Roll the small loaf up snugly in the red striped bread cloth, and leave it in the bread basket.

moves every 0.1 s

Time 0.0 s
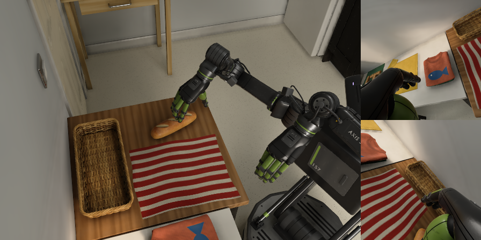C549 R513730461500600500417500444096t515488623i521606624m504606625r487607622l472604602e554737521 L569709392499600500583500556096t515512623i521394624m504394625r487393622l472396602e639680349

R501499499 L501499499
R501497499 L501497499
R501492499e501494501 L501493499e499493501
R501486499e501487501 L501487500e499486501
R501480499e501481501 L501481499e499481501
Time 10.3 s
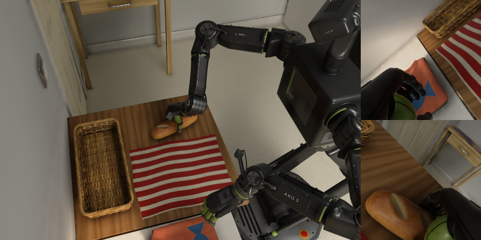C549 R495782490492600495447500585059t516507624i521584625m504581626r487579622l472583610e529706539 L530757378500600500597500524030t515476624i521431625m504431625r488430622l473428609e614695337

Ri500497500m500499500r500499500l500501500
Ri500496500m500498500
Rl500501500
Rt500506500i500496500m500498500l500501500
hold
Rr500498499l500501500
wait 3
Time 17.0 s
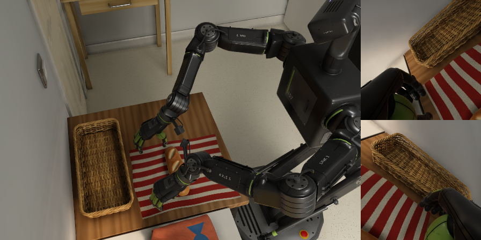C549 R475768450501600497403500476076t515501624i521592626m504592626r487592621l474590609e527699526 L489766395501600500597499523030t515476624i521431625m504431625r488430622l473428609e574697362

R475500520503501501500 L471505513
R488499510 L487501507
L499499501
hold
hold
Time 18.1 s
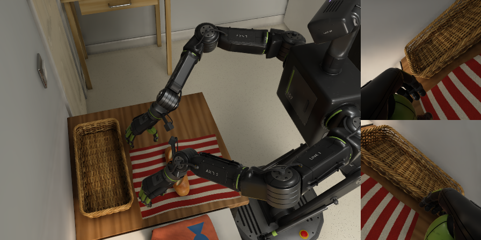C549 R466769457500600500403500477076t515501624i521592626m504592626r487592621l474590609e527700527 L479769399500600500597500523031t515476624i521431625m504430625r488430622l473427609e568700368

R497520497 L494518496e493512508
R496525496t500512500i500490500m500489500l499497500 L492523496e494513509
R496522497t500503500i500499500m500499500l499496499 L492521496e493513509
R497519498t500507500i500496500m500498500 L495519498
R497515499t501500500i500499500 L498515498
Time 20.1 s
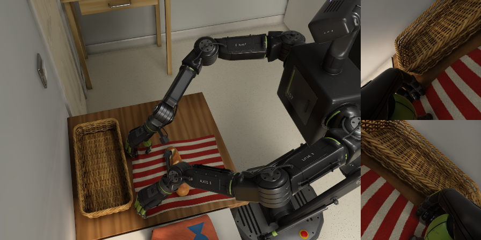C549 R461784454500600500403500477033t514520625i521568626m504568625r487568622l473572609e527710519 L474784397499600500597501523032t515478625i521429626m504432625r488431622l472429609e565710373

Rt500507500i500494500m500495500r500495500 Lt500495500i500506500m500505500r500505500l500505500
R501503502t501507500i500494500m500495500r500495500l500495500 Lt500495500i500506500m500505500r500505500l500505500
Rt501508500i500493500m500495500r500495500l500495500 L503502500t500495500i500507500m500505500r500505500l500505500
Rt500508499i500493499m500495500r500495500l500495500 Lt500495500i500507500m500505500r500505500l500505500
Rt500508499i500493499m500495500r500495500l500494500 Lt500495500i500507500m500505500r500505500l500505500
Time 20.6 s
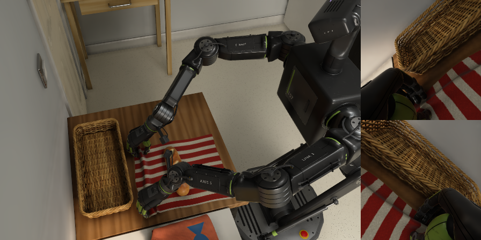C549 R461784454500600500403500477019t515526625i521560626m504561625r487561622l472565609e527710519 L474784397499600500597501523018t515471625i521437626m504439626r488438622l472436609e565710373

R501502501t500508499i500494500m500495500r500495500l500494500 Lt500495500i500507500m500505500r500505500l500505500
Rm500495500r500495500l500494500 Lt500495500i500507500m500505500r500505500l500505500
Rt500506500i500495500m500495500r500495500l500494500 Lt500495500i500508499m500506500r500506500l500506500
Rt500505500i500494499m500495500r500495500l500494500 Lt500495500i500508499m500506500r500506500l500506500
Rt500505500i500494499m500495500r500495500l500494500 Lt499494500i500507499m500506500r500506500l500506500
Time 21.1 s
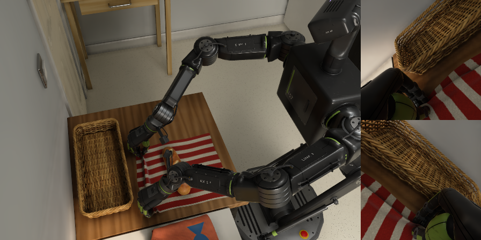C549 R461784454500600500403500477002t515535625i521551625m504552625r487553622l472555610e527710519 L474784397499600500597501523001t516464625i521448626m504448626r488448622l472445609e565710373

Rt500506500i500495499m500495500r500494500l500494500 Lt499494500i500506499m500506500r500506500l500506500
Rt500507500m500495500l500495500 Lt499493499
Rt500504499i500498499m500499499 Lt500491497i500506498m500503498l501503500
Rt501513496i499493497m500496498 Lt501483494i499510496m500504497
Rt502522492i498488495m500494497 Lt502475490i498514494m501506496
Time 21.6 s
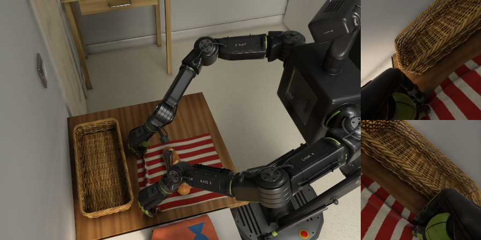C549 R461784454500600500403500477000t514535626i521548625m504549625r487548622l472549610e527710519 L475784397500600500597500523000t516462625i521450625m504452625r488453622l473451610e565710373

Rt503527489i498487494m501492496r500499500 Lt502474489i498514494
R502501502m501493497 L502500500
R501499502m501494497 L502498500
R500498502 L502497499
R501497502 L502496499
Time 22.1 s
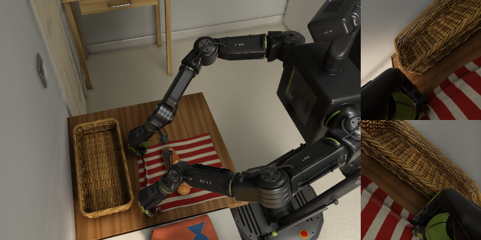C549 R461783454500600500403500477000t514536625i523546624m505548625r487547622l472549610e527710519 L475784397500600500597500523000t514462625i518450625m505452625r488453622l473451610e565709372

R506489503 L506489501
R511478504 L512479502
R515471505 L515472503
R516472504e501479512 L516472503e508481490
R511480503 L512481502e505486494
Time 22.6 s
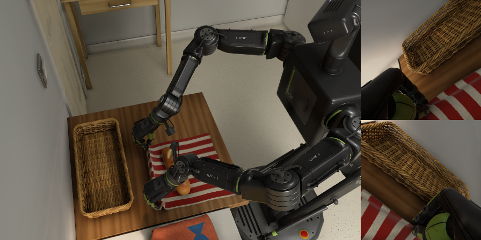C549 R467772455499600500403499477000t514537625i523546624m505548625r487547622l472549610e527702525 L481772399499600500597501523000t514462625i518450625m505452625r488453622l473451610e569702367

R505491502 L505492500
hold
L500499500
hold
hold
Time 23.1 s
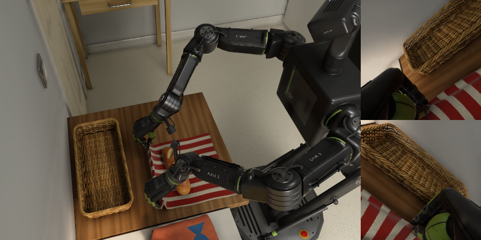C549 R468771455500600500403500477000t514537625i523546624m505548625r487547622l472549610e527700526 L481772399500600500597500523000t514462625i518450625m505452625r488453622l473451610e569701367

hold
R513492504500500502500 L515490503500500501500
R525487507499500503500 L529483506500500502500
R533487508498500505500 L538481509499500504500
R535493509499500505500 L541485510499500505500e518490482
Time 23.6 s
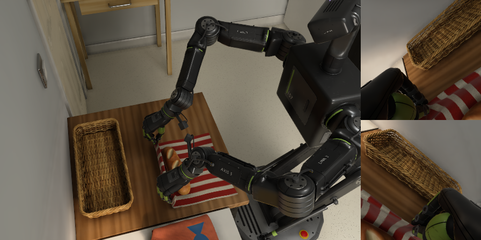C549 R478767458494600499403494477000t514537625i523546624m505548625r487547622l472549610e528697532 L493766401495600499597505523000t514462625i518450625m505452625r488453622l473451610e575697360

R535500509499500506500 L542494510499500505500e517494484
R534506509498500506500 L541503509498500505500e515501486
R530513508498500506500 L539512509498500506500e513509487
R525516507499500506500 L535516508498500506500e508513492
R520516505499500504500 L527520506499500505500
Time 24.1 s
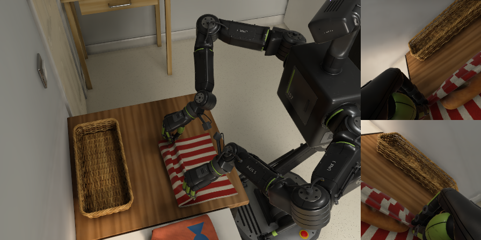C549 R493773461482598496404482477000t514537625i523546624m505548625r487547622l472549610e529699540 L512770406484599496596516523000t514462625i518450625m505452625r488453622l473451610e582698353

R515516504499500503500 L519522504499500505500
R512514504 L513521503
R510512504500500501500 L509519502499500502500
R506507503 L505511501
R503503502
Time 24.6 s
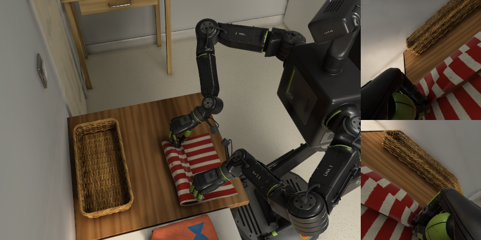C549 R497778462479598495405479477000t514537625i523546624m505548625r487547622l472549610e529705540 L516778407479598495595521523000t514462625i518450625m505452625r488453622l473451610e583706352

R501500502501500500500 L501501500
hold
Rt503526490i497490496m500494497 Lt503474490
Rt502517493i498497498m499501498r500506501l499505500 Lt502483493i502506497m499499499r499495500l499495500
R500500501t501500498i498510501m499513500r500513501l498515501 Lt501500498i503492501m499487501r500490500l497486501
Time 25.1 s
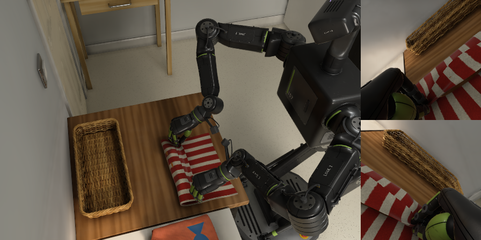C549 R498778463479598495405479477000t514538624i524549625m504550625r487550622l472552610e529705540 L516779407479598495595521523000t515462625i520450625m504451625r487450622l472449610e583707352

Rt501488499i497520501m500519500r499521500l499522500 Lt501512499i502484500m499482501r500482500l499480500
Rt501484500i498520500m501517500r500516499l501516500 Lt500514499i501480500m500486500l500485500
Ri499516500m500511500r501511499 Li500483499m500489500r501491499l501492499
Rt500495501i499506500m500504500l501503499 Li500492499r500493500l501495499
Ri500501500l501502499 Lt500501501i500499500
